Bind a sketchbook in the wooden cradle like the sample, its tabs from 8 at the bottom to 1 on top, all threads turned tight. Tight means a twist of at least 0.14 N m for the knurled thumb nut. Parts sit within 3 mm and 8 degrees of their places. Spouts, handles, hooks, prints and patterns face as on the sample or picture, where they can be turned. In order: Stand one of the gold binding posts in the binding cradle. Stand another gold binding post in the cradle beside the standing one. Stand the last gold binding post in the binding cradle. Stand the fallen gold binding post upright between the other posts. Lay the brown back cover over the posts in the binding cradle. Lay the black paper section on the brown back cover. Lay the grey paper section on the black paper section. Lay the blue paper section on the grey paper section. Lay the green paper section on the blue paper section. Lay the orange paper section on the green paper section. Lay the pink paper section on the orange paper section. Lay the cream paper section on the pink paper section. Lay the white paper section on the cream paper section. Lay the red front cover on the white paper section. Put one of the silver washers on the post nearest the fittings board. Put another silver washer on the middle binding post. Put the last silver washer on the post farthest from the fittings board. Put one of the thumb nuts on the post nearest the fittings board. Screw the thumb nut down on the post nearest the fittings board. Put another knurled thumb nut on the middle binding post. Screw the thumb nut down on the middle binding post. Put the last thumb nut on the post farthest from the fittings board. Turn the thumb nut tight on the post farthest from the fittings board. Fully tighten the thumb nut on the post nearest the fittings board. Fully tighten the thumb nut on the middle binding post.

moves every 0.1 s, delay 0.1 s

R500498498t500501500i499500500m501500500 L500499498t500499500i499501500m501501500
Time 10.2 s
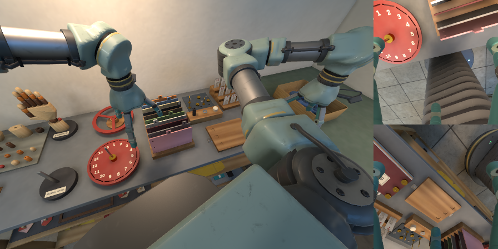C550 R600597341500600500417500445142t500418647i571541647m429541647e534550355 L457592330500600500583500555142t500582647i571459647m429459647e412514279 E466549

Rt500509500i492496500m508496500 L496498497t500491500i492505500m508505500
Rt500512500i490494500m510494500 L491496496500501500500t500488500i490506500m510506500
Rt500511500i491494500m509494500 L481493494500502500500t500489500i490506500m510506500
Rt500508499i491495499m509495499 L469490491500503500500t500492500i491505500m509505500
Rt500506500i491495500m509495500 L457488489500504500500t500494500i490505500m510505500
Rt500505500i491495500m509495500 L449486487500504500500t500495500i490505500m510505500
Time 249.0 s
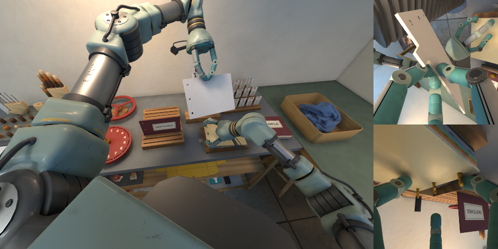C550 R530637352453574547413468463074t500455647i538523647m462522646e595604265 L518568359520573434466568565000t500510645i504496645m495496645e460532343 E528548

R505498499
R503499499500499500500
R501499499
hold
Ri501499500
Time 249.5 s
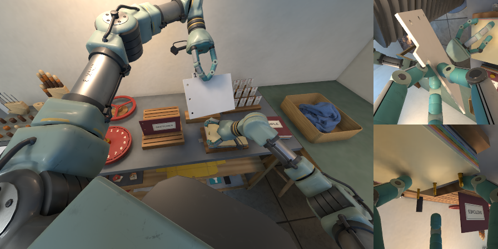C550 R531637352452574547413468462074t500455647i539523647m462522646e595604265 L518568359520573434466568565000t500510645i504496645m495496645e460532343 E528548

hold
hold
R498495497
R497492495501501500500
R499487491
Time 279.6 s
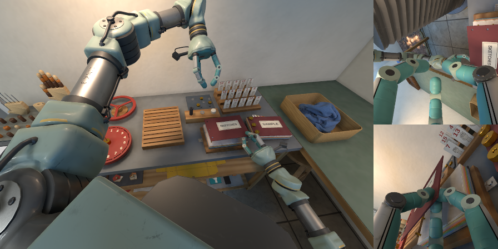C550 R571636347465498594497600501000t500491645i505503645m495504645e601627222 L519571356519573435467568566022t500519646i516490646m484490646e457535344 E528548

R500501499
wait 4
R499498499
hold
R498498500
hold
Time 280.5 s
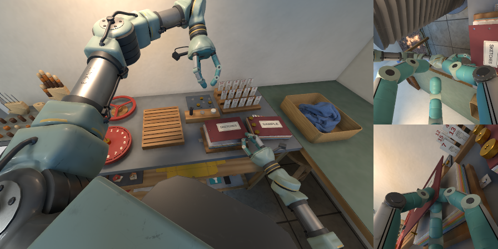C550 R571637347465498594497600501000t500491645i505503645m495504645e601627222 L519571356519573435467568566022t500519646i516490646m484490646e457535344 E528548

hold
hold
R500494498501500495500
R500491498502501490500
R500490498502501489500
R499493498502501490500
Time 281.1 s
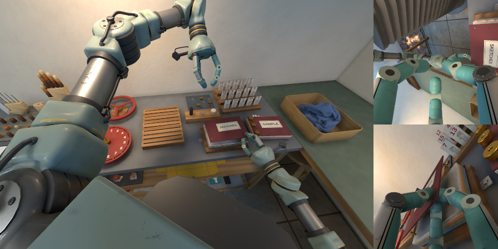C550 R571636347465499594502600502000t500491645i505503645m495504645e602627222 L519571356519573435467568566022t500519646i516490646m484490646e457535344 E528548

R499498499501500493500
R499501499501500495500
R499504499
R499507499
R499506499
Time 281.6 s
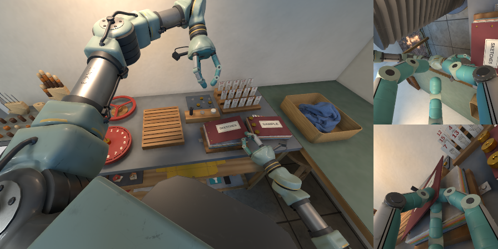C550 R571636347466502594513599503000t500491645i505503645m495504645e603626222 L519571356519573435467568566022t500519646i516490646m484490646e457535344 E528548

hold
R500501499
hold
hold
hold
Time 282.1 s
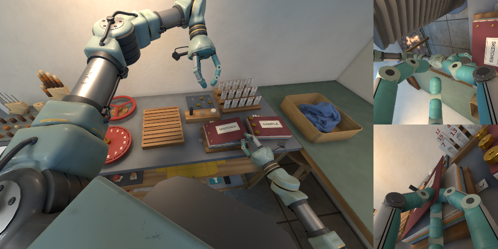C550 R571638347466501594513599503000t500491645i505503645m495504645e602627222 L519571356519573435467568566022t500519646i516490646m484490646e457535344 E528548

R500499500
R500498501
R499498500
R498498499
R498499496
R500499496
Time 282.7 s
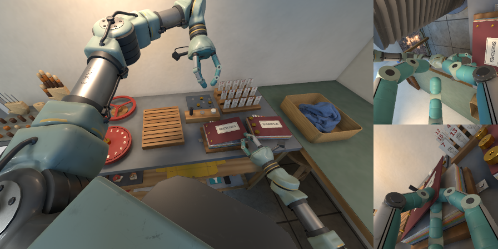C550 R571638347466501594513599503000t500491645i505503645m495504645e602627222 L519571356519573435467568566022t500519646i516490646m484490646e457535344 E528548

R501498497
R502498499
R501498500
R500498500
hold
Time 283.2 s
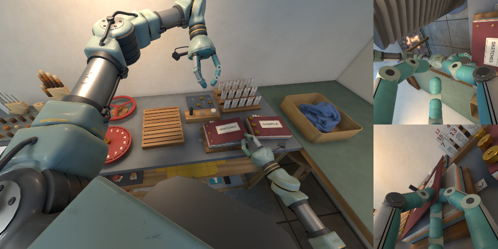C550 R571638347466501594513599503000t500491645i505503645m495504645e602627222 L519571356519573435467568566022t500519646i516490646m484490646e457535344 E528548

R499499499499500501500
R499499499
hold
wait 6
R500497499497500498500t500514492i483490487m517490487
R502497499493500497500t500499500i499500500m501500500
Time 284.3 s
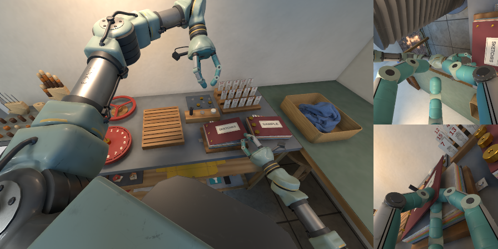C550 R571638347466502594512599502000t500491645i505503645m495504645e602626222 L519571356519573435467568566022t500519646i516490646m484490646e457535344 E528548

R506497498489500496500t500498500i501501500m499501500
R513499495486500495500t500498500i502501500m498501500
R525500488489500496500t500497499i503501499m497501499
R533500483t500492500i508504500m492504500
R527496484500500500500t500490500i511505501m490506500
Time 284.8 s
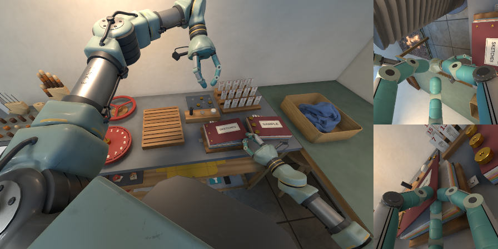C550 R576638345467518593518598487006t500486646i508505645m491505646e619610224 L519571356519573435467568566022t500519646i516490646m484490646e457535344 E528548

R517488490504499502500t500494501
R509479494508497505500
R508473496510497506500
R507474497510497506500
R505478497509498504500
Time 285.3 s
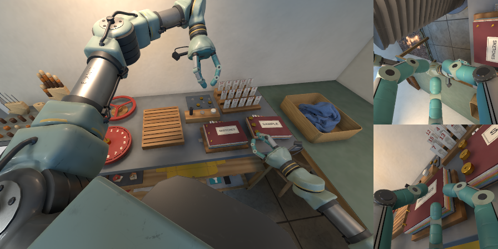C550 R583632341464509593513599495026t500479646i518510646m482511646e617614218 L519571356519573435467568566022t500519646i516490646m484490646e457535344 E528548

hold
R501493498503499501500
hold
hold
hold
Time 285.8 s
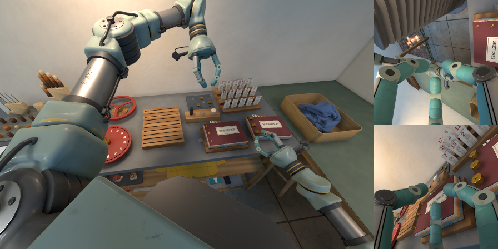C550 R584628341462502592510599502026t500479646i518510646m482511646e616616217 L519571356519573435467568566022t500519646i516490646m484490646e457535344 E528548

Lt500501501i500500501
Lt500509503i508496503m492496503
Lt500529506i525485506m474485506
Lt500545503i543475503m457475503
Lt500551498i546473498m453473498
Li534481494m466481494
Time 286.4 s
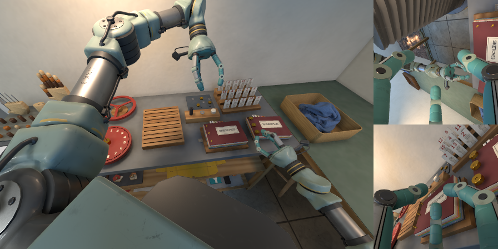C550 R584628341462502592510599502026t500479646i518510646m482511646e616616217 L519571356519573435467568566107t500561652i553469652m447469652e457535344 E528548

Lt500521495
Lt500510497i507496497
hold
L498499498t500495500i497502500m503502500
L493498499501500500500t500486500i490506500m511506500
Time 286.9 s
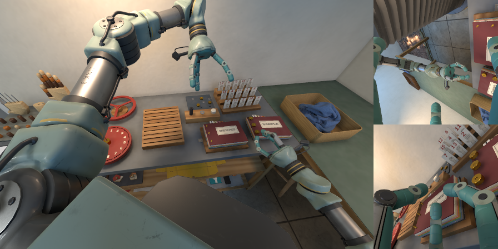C550 R584628341462502592510599502026t500479646i518510646m482511646e616616217 L519571356519573435467568566142t500584646i571459647m429460646e457535344 E528548

L486497501503501500500i490506500
L472495505505502500500t500490499i491505499m510505499
R499498499 L459493509508503501500t500494500i491505500m510505500
L446492512510504501500t500495500i490505500m510506500
L439491513512505502500t500495500i490506500m511506500
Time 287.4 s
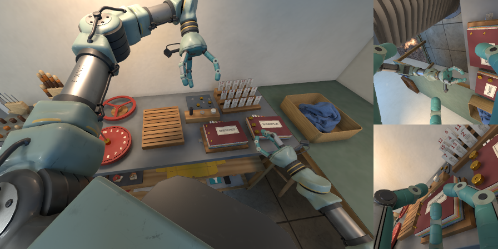C550 R584627341462502592510599502026t500479646i518510646m482511646e616616217 L506570359517578440468562572111t500566647i555469647m446469647e447531343 E528548

L435490514512505502500t500494500i490506500m510506500
L434489514512506502500t500493500i490506500m510506500
L434489515512506502500t500492500i490506500m510506499
L434490515513506502500t500491500i490506496m510506495
L435490515513505502500t500491500i490506492m510506491
